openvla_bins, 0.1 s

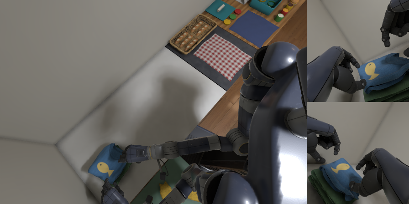R -136 285 736, -59 44 67, -80 -24 -55, 19, tips 15 23 124, 15 71 125, 7 44 75, -10 40 66, -21 39 59. L -198 378 716, -43 -17 89, 65 63 43, 19, tips 15 -23 125, 15 -70 125, 6 -44 74, -10 -40 66, -21 -39 59. Base. Camera 930, -4 -35 -94

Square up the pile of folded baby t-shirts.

132 121 126 128 128 128 56 128 128 128 128 128 128 128 128 128 128 128 128 128 128 128 128 128 128 128 128 128 51 128 128 128 128 128 128 128 128 128 128 128 128 128 128 128 128 128 128
